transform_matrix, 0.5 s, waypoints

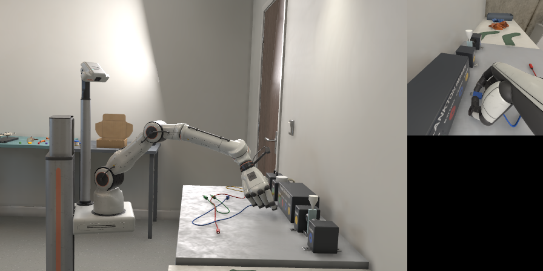R 727 -525 32, 53 -6 -85, -27 -96 -10, 3, tips 22 50 153, 25 84 158, 9 65 88, -14 62 79, -32 60 72. Base. Camera 14 -2087 507, 24 96 -11, 97 -24 3
matrix: 0.803 -0.275 0.529 0.727 -0.287 -0.956 -0.060 -0.525 0.522 -0.104 -0.847 0.032; gripper: 0.003; thumb: 0.022 0.050 0.153; index: 0.025 0.084 0.158; middle: 0.009 0.065 0.088; ring: -0.014 0.062 0.079; little: -0.032 0.060 0.072
base: 0.000 0.000 0.000

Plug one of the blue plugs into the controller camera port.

matrix: 0.821 -0.222 0.526 0.679 -0.201 -0.975 -0.097 -0.517 0.535 -0.026 -0.845 0.015; gripper: 0.000; thumb: 0.023 0.057 0.150; index: 0.027 0.076 0.154; middle: 0.009 0.064 0.089; ring: -0.014 0.061 0.079; little: -0.031 0.060 0.072
